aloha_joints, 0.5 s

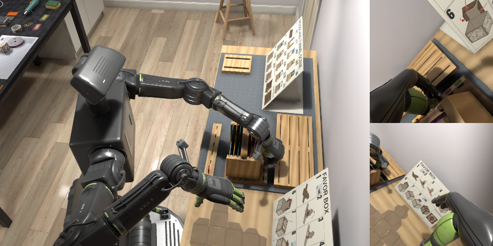R joints 16 114 13 122 104 -70 37, 373 -344 383, 0 0 -100, 100 0 0, 96, tips 15 -12 123, 21 106 124, 4 106 125, -13 107 122, -28 104 102. L joints 76 1 -82 49 55 -71 31, 621 4 73, -18 23 -96, -93 27 24, 0, tips 15 -39 125, 23 -54 125, 7 -54 126, -10 -41 61, -22 -40 55. Torso joints 464. Base. Camera 307 -893 1332, -1 67 -74, 100 -7 -7
[1.333, 0.022, -1.429, 0.859, 0.957, -1.246, 0.535, 0.00, 0.015, -0.039, 0.125, 0.023, -0.054, 0.125, 0.007, -0.054, 0.126, -0.010, -0.041, 0.061, -0.022, -0.040, 0.055, 0.271, 1.990, 0.225, 2.131, 1.821, -1.221, 0.642, 1.00, 0.015, -0.012, 0.123, 0.021, 0.106, 0.124, 0.004, 0.106, 0.125, -0.013, 0.107, 0.122, -0.028, 0.104, 0.102, 0.464, 0.000, 0.000, 0.000]

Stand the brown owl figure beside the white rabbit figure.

[1.304, 0.084, -1.366, 0.894, 1.015, -1.221, 0.537, 0.00, 0.016, -0.046, 0.123, 0.023, -0.053, 0.125, 0.006, -0.052, 0.125, -0.010, -0.041, 0.060, -0.021, -0.040, 0.054, 0.272, 1.990, 0.225, 2.132, 1.821, -1.222, 0.642, 1.00, 0.015, -0.012, 0.123, 0.021, 0.106, 0.124, 0.004, 0.106, 0.125, -0.013, 0.107, 0.122, -0.028, 0.104, 0.102, 0.464, 0.000, 0.000, 0.000]
